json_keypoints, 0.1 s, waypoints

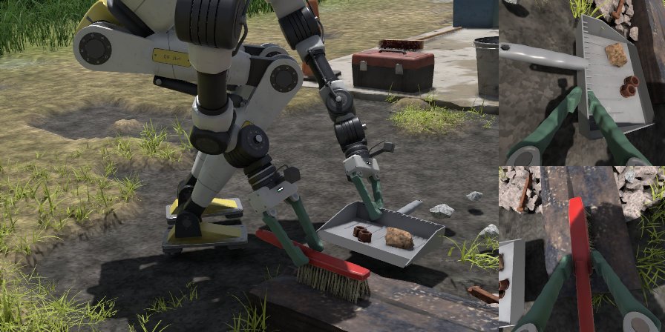R 215 -492 144, 43 -32 -84, -71 -70 -10, 38. L 456 -156 66, 13 -68 -72, -75 -55 37, 3. Camera 30 -1643 724, 6 95 -32, 99 -9 -6
{"right": {"points": [163.1, -453.8, 245.6, 235.6, -471.6, 147.3, 194.6, -511.7, 141.2]}, "left": {"points": [440.2, -75.1, 152.4, 447.8, -162.5, 69.7, 464.7, -150.1, 61.3]}}

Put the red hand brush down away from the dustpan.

{"right": {"points": [162.3, -455.1, 244.6, 246.5, -460.9, 148.4, 184.2, -523.8, 139.0]}, "left": {"points": [441.7, -69.0, 141.7, 449.2, -156.6, 59.4, 464.2, -145.8, 51.7]}}
